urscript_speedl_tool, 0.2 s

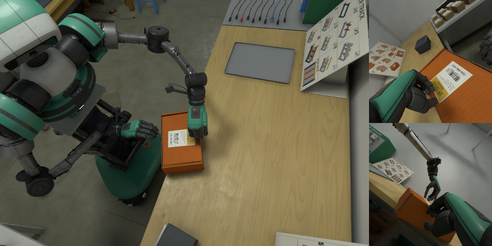R -264 833 463, 76 65 -10, 64 -76 -7, 16, tips 15 31 125, 21 62 125, 4 62 125, -12 63 122, -27 65 110. L -77 794 430, 0 100 0, 11 0 99, 13, tips 15 -33 125, 21 -61 125, 4 -60 125, -13 -61 122, -28 -63 109. Base. Camera 889, -13 85 51, 99 15 0

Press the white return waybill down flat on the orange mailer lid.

speedl(in_tool([0.031, 0.004, 0.045, 0.00, 0.02, -0.03]), a=5) # right
rq_move(213) # right
set_thumb([0.000, 0.000, 0.000]) # right
set_index([0.000, 0.000, 0.000]) # right
set_middle([0.000, 0.000, 0.000]) # right
set_ring([0.000, 0.000, 0.000]) # right
set_little([0.000, 0.000, 0.000]) # right
speedl(in_tool([0.000, 0.000, 0.000, 0.00, 0.00, 0.00]), a=5) # left
rq_move(219) # left
set_thumb([0.000, 0.000, 0.000]) # left
set_index([0.000, 0.000, 0.000]) # left
set_middle([0.000, 0.000, 0.000]) # left
set_ring([0.000, 0.000, 0.000]) # left
set_little([0.000, 0.000, 0.000]) # left
set_base([0.000, 0.000, 0.00])
